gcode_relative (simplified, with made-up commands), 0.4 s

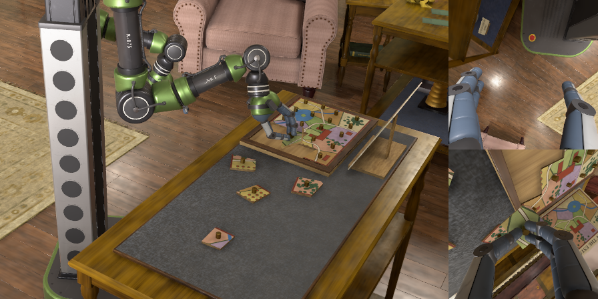R 518 -185 910, 65 5 -76, 55 65 52, 3, tips 0 -10 145, 12 11 147, -12 10 147. L 128 221 739, 16 0 -99, -99 0 -16, 126, tips 0 75 145, 12 -74 147, -12 -74 147. Base. Camera 345 -1796 1826, 0 85 -52, 100 4 6

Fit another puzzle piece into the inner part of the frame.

T1 G91 G1 X11.3 Y53.4 Z-7.8 A-10.3 B11.9 C21.9 S0.0
T2 G91 G1 X0.1 Y0.3 Z-0.1
